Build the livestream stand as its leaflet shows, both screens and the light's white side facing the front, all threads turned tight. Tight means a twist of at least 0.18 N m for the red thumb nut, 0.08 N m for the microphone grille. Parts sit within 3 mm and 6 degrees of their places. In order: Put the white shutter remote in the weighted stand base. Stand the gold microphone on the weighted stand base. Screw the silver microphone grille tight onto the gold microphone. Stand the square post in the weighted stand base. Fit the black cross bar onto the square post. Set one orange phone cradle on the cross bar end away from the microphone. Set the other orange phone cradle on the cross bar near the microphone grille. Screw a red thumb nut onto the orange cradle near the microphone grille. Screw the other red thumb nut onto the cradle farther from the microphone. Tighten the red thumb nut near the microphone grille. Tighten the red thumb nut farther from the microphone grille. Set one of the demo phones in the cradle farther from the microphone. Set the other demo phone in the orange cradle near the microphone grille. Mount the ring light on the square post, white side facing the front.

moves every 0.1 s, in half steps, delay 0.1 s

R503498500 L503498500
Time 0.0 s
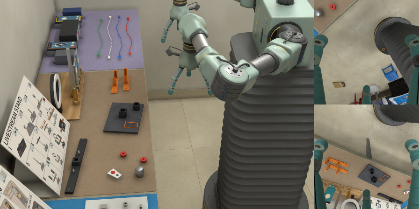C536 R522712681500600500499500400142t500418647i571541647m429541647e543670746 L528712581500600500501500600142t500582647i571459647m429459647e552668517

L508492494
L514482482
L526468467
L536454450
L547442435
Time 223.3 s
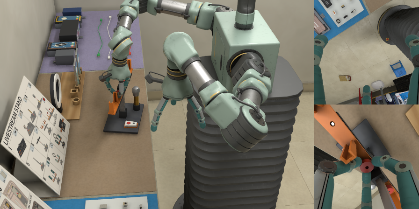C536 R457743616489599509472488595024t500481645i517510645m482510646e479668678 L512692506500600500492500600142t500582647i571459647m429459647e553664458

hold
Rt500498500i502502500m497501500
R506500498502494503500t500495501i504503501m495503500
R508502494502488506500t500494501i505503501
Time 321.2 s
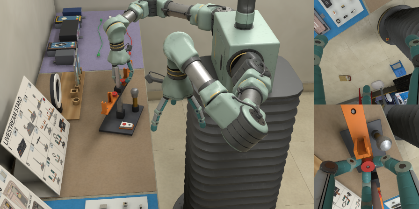C536 R459745641507599492553490416022t500481646i517510646m485508645e492685706 L512692507500600500492500600142t500582647i571459647m429459647e553664458

hold
Rt500519490i475485484m520489487
hold
Ri474485483
hold
R502496503499504498500
R501496502500514497500
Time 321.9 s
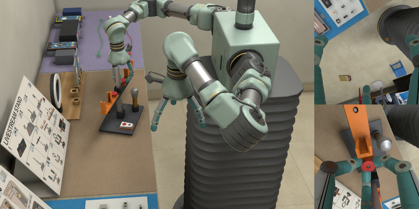C536 R459745641507599492553490416019t500482645i518510646m487507644e492685706 L512692507500600500492500600142t500582647i571459647m429459647e553664458

R501496502504528492500
R501498502507538490500
R501498502509542489500m517490488
R501498502510544490500m515489489
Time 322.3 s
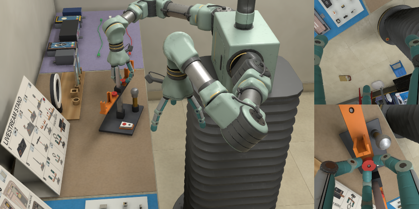C536 R458745641509599494541491409020t500482645i521509646m490508644e490685704 L512692506500600500492500600142t500582647i571459647m429459647e553664458

R501498502510544490500
R504498502512546489500i467489482m510488492
R504498502512546489500t501518491i465491482m508488493
R506498501512546489500t500518490i466489482m513488489
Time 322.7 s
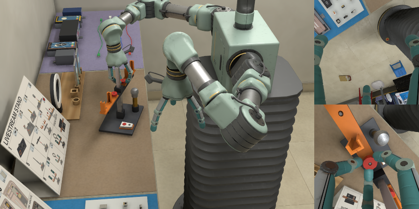C536 R458745641513599497519495402018t500486644i525505647m493508643e489685702 L512692507500600500492500600142t500582647i571459647m429459647e553664458

R502498499513544491500t500514492i468490483m517487487
R502498499510532490500
Rt500513493m515484488
Ri465494483m512484489
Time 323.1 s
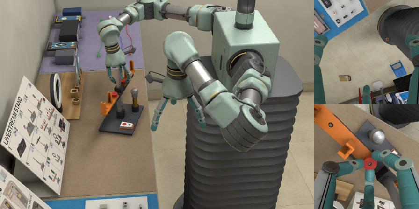C536 R457745641517599500497500400019t500486644i527503647m495510642e488686700 L512692507500600500492500600142t500582647i571459647m429459647e553664458

Ri464495482
hold
Ri463496482
hold
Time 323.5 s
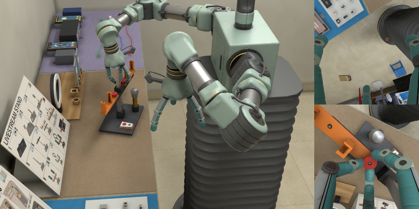C536 R457745641518598500496501400019t500486644i527503647m495510642e487686699 L512692507500600500492500600142t500582647i571459647m429459647e553664458

hold
Rt500507496i480496492m507492495
Rt500499500i499500500m501500500
Rt500499500i501501500m499501500
Rt500498500i502502500m497501500
Rt500497500i502503500m496501500
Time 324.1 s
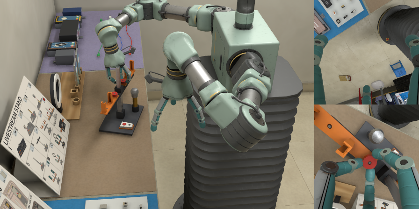C536 R457745641518598500495501400024t500484644i530503647m494511642e487685699 L512692507500600500492500600142t500582647i571459647m429459647e553664458

Rt500495501i501505500m491502502
Rt500493502i497506500m487503504
Rt500493502i494506500m488501504
Ri494505499
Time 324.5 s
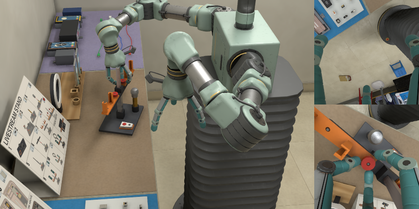C536 R458745641518598500495501400034t500477646i527510647m482514645e487685699 L512692507500600500492500600142t500582647i571459647m429459647e553664458

Rt500496501
Rm498500501
Ri499501500
Rm499500500
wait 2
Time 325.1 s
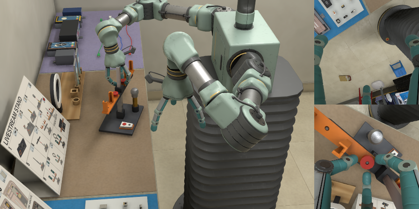C536 R458745641518598500495501400037t500473647i523513646m478513647e487685699 L512692507500600500492500600142t500582647i571459647m429459647e553664458

R510496503495488503500t500498500m499500500
R516494506492476506500
R516494506489466508500
R515496504489460508500t500501500
R512498504488458511500
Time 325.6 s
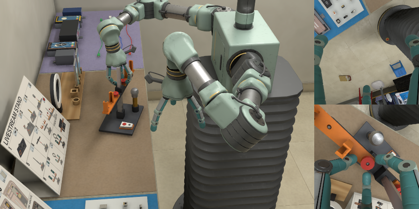C536 R459744641516599498508497400038t500472647i523513646m477513647e489685702 L512692507500600500492500600142t500582647i571459647m429459647e553664458

R507498503488456511500
R504498502488456511500t500501500
R504498502488456511500
R502500503490458510500
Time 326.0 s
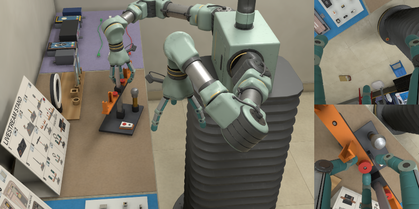C536 R460744641511599495532492406037t500473647i523513646m477513647e491685705 L512692507500600500492500600142t500582647i571459647m429459647e553664458

R502500503490460510500
R504500502493472507500
R503500500496484505500m499501500
hold
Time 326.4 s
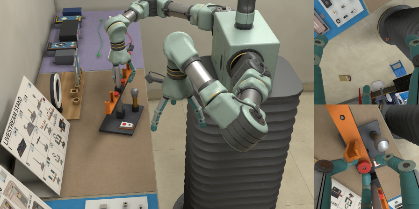C536 R460744642507599492551489415037t500474646i523513646m477512647e492685707 L512692507500600500492500600142t500582647i571459647m429459647e553664458

Rt500503500i496498500m504499500
Rt500511500i490495500m511496500
Rt500507498i490495496m511496496
Rt500518491i477487486m524487486
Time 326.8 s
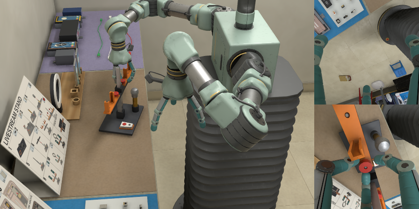C536 R460745641507599492552490416025t500480646i518510647m482510647e492685707 L512692507500600500492500600142t500582647i571459647m429459647e553664458

Rt500526484i469482475m533481474
Rt500528482i469482474m535480471
Rt500527484
Rt500526484i471483476
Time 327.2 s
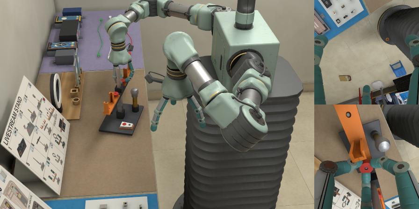C536 R460745641507599492552490415018t500483644i513507643m483508645e492685707 L512692507500600500492500600142t500582647i571459647m429459647e553664458

hold
R503498500502510496500
R503500500505522494500
R503500500506530491500
R502502499509534491500
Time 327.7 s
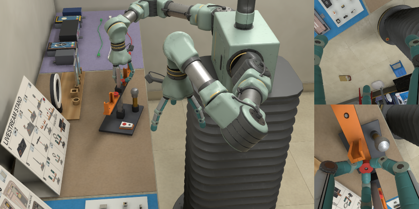C536 R460745641508599493546490412018t500483644i513507644m484509645e492685706 L512692507500600500492500600142t500582647i571459647m429459647e553664458

R500502500509534491500t500521488i475488483m529483479
R500500500509536491500t500519490i476490485m525483482
R501500502509536491500t500522488i472489481m527481479
R500500500509536491500t500525485i468488477m529478475
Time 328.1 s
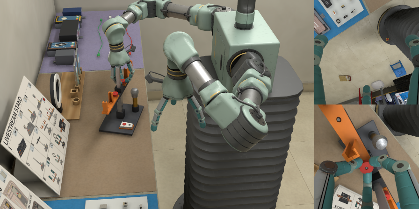C536 R460745641512599496528493404018t500483644i515505644m486511644e490686704 L512692507500600500492500600142t500582647i571459647m429459647e553664458

R500500500510536493500t500526484i466488474m530477473
R500500500510534493500t500525484m529476474
R501500502507524495500i465490474m528475474
R501500502505514497500i464491475m527473475
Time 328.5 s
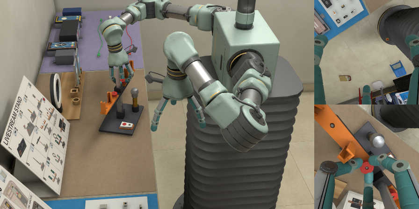C536 R460745641515599498508497400017t500484644i516503644m488513643e489686702 L512692507500600500492500600142t500582647i571459647m429459647e553664458

hold
Ri464493474m526471474
hold
hold
R506500501i463494475m526470474
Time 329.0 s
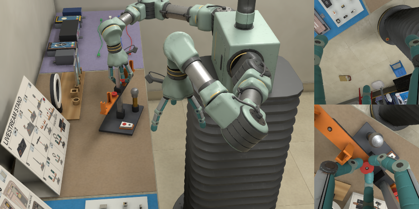C536 R460745641515599498505498400017t500484644i516503644m488513644e489686702 L512692507500600500492500600142t500582647i571459647m429459647e553664458

R508500501
R510500500i463496474m525469474
R510500500
R513500501t501525485m524468474
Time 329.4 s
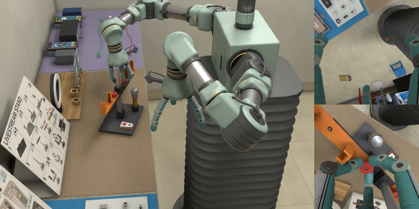C536 R460745641515599498505497400017t500484644i515504644m487512644e489686702 L512692507500600500492500600142t500582647i571459647m429459647e553664458

R514500500t501525485i463497475
hold
hold
Rt501525484i464498476m525467473
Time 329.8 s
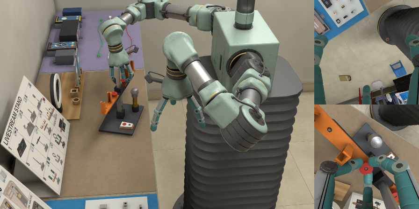C536 R461745641515599498505498400017t500484644i513504643m485512644e489686702 L512692507500600500492500600142t500582647i571459647m429459647e553664458

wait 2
Rt501514493i481495489m518484488
Rt500501500i500499500m501500500
Rt500499500i501501500m499500500
Rt500498500i502502500m498500500
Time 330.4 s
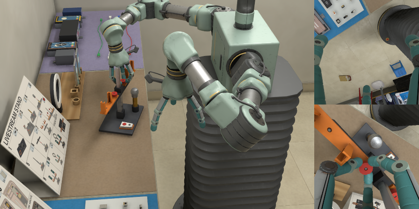C536 R461745641515599498505498400020t500482645i515503644m484513644e489686702 L512692507500600500492500600142t500582647i571459647m429459647e553664458

Rt500497500i502503500m497501501
Rt500493500i507507501m494502501
Rt500490501i508508502m491502502
Rt500488502i507507502m488503503
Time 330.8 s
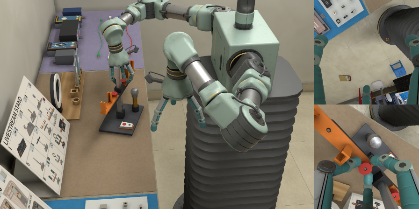C536 R461745641516599498505497400029t500479644i521509645m482514644e489686702 L512692507500600500492500600142t500582647i571459647m429459647e553664458

Rt500487503m487503504
Rt500487503m496500502
Rt500487503i501502501m502499500
Rt500487503
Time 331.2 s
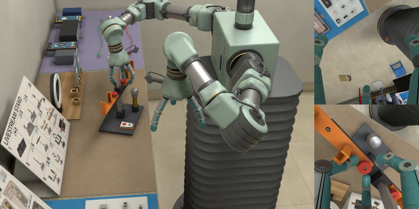C536 R461745641516599498505497400041t500474645i524513646m472515647e489686702 L512692506500600500492500600142t500582647i571459647m429459647e553664458

hold
Rt500487503
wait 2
R503502505503496500500t500498501i496498499m503498499
R497502507501490502500t500507498i488493495m512493496
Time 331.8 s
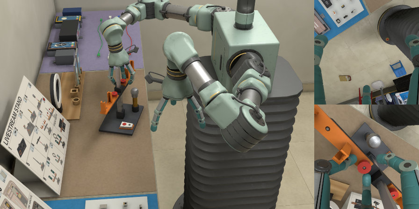C536 R461745640515599497506496400041t500471646i524514647m475514646e489686702 L512692506500600500492500600142t500582647i571459647m429459647e553664458

R492500506500484503500t500516494i479488489m521488490
R488498504498480504500t500519492i478487488m523487488
R491496504495474506500t500494503i510505504m494502502
R495496503491466509500t500491504i514507506m490504504
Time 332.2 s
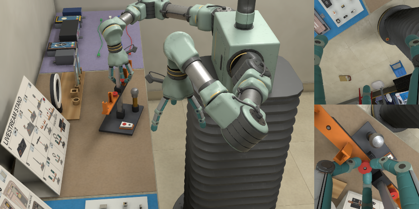C536 R459745641514599497516495401021t500480644i514508643m484510644e489686702 L512692507500600500492500600142t500582647i571459647m429459647e553664458

R501496504488458511500t500490504i515508506m488505504
R505496504488454511500i506503502m495502502
R505498504488452511500i500500499
R504500502490454510500i497499499m500502500
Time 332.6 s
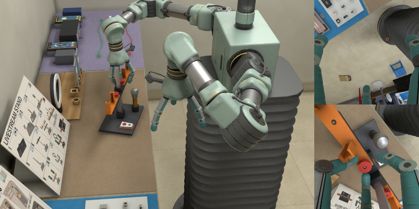C536 R459744641509599494540491409041t500472647i525514647m475513647e491685705 L512692507500600500492500600142t500582647i571459647m429459647e553664458

R501502502491468509500m500502500
hold
R502502499m500502500
Rt500504500i496497500m504499500
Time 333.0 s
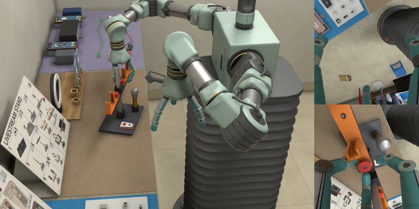C536 R459744641507599492552489415039t500472647i523514647m476513647e492685707 L512692507500600500492500600142t500582647i571459647m429459647e553664458

R502502499500498500500t500513500i490494500m511495500
Rt500507498i493496497m508496497
Rt500514494i483490491m518490491
R504500499t500518490i477487485m523487485
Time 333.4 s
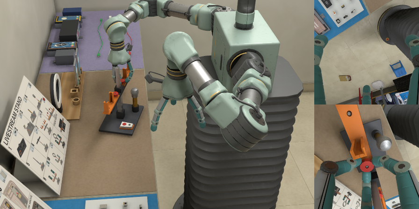C536 R459745641507599492553490416021t500481646i516509645m484509645e492685706 L512692507500600500492500600142t500582647i571459647m429459647e553664458

Rt500519490i477487485m523487485
Rm522488486
hold
R501498502499502498500i477486485
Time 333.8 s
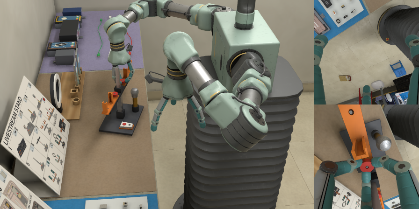C536 R459745641507599492553490416019t500483645i515509645m485508645e492685706 L512692507500600500492500600142t500582647i571459647m429459647e553664458

R501498502502512496500
R501498502505524494500
R500498500507534493500
R500500500509538491500
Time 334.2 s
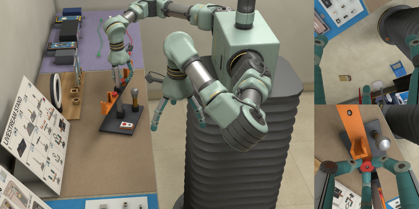C536 R459745641509599493544490411019t500483645i516508645m486508644e491685705 L512692507500600500492500600142t500582647i571459647m429459647e553664458

R500500500509538491500
R499500498510538490500
R499500498510540490500i474489485m519486487
R499500498511540492500
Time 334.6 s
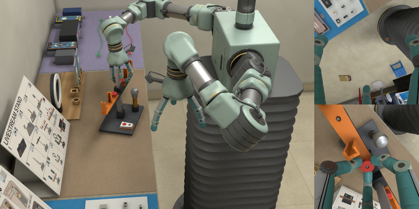C536 R459745641513599497523494403019t500483645i518505645m488510644e489686703 L512692507500600500492500600142t500582647i571459647m429459647e553664458

R497500500511540492500i473492485m517484488
R497500500511538492500i472494484m516483488
R497500500511538492500
R498500501513538494500i471496484m514480488
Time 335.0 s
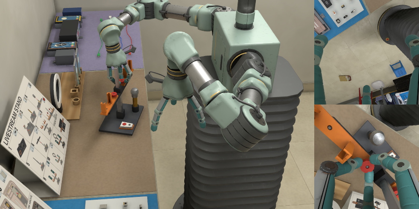C536 R458745641517599499501499400019t500484644i518503645m490513644e488686700 L512692507500600500492500600142t500582647i571459647m429459647e553664458

R500500500509528496500
Rt501515492i469498484m513477488
R500500500t501515492i468500484m511476488
hold
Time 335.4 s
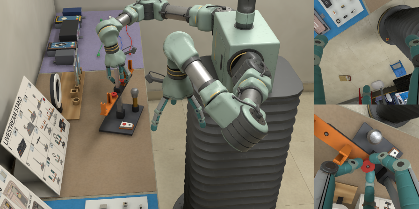C536 R458745641519598500490502401019t500484644i520503645m491513643e487686699 L512692507500600500492500600142t500582647i571459647m429459647e553664458

Rt501515492i466502483m510474488
hold
Rt501515492i465503482m509473487
Rt501515492m509472487
Rt502513494i468505485m506473490
Rt502511495i471505487m505476492
Rt502510496i473506489m503478493
Rt502507497i478506492m502482495
Rt501507497m501483495
Rt501507496
Rt501507497
Rt501507497
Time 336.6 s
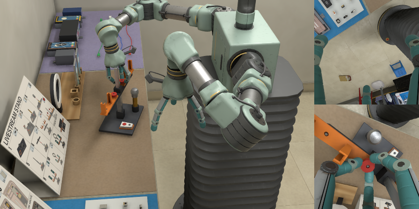C536 R458745641519598500490502401020t500483645i521503646m489512644e487686699 L512692507500600500492500600142t500582647i571459647m429459647e553664458

Rt501505498i484501494m504490497
Rt500502499i495501498m501496499
Rt500499500i500501500m499500500
R501500502503502500500t500498500i501502500m498501500
R503500500t500497500i501503500m496501500
Rt500497500i501503500m496501501
Rt500497500m496501501
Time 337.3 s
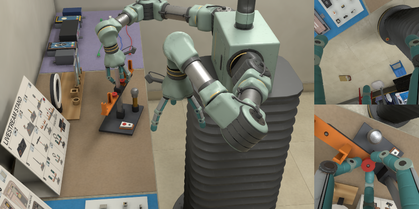C536 R458745641519598501489503401025t500481645i524504646m488513643e487686699 L512692507500600500492500600142t500582647i571459647m429459647e553664458

Ri500502500m496502501
Rm496502502
Ri499500500m496502502
Rm499501501
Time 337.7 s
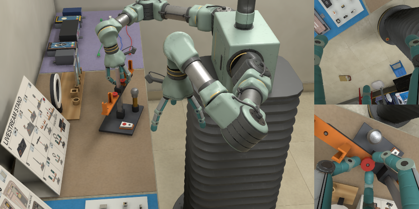C536 R458745641519598501489503401030t500479645i525506646m485515644e487686699 L512692507500600500492500600142t500582647i571459647m429459647e553664458

Rm501500500
Rm501499499
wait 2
R504496502497486502500t500497501i501504500m496500501
R505494504492474506500t500495501i500506500m494500502
R507494503489462508500i500506500m493500502
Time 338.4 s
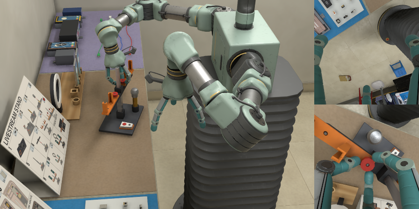C536 R458745641518598501492503400031t500477645i524508646m483514645e487686699 L512692507500600500492500600142t500582647i571459647m429459647e553664458

R508494504486458508500t500497501
R507496503487456509500i500502501m497500501
R507498503487458509500t500498501
R504498502488458511500i500501500m498500500
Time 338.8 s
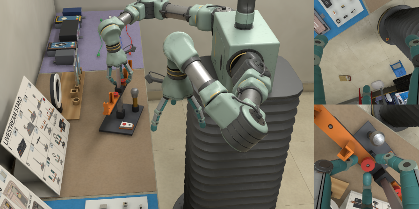C536 R459744641514599497516495401038t500473646i524513647m478514646e489685702 L512692507500600500492500600142t500582647i571459647m429459647e553664458

R504496502490462510500m499500500
R502482503492472506500
R504468502
R504468502498494501500
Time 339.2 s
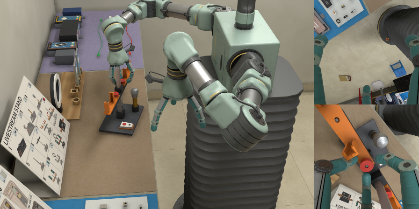C536 R459743641510599494535491407039t500472647i524513646m476514646e491684705 L512692507500600500492500600142t500582647i571459647m429459647e553664458

hold
hold
hold
R501498502
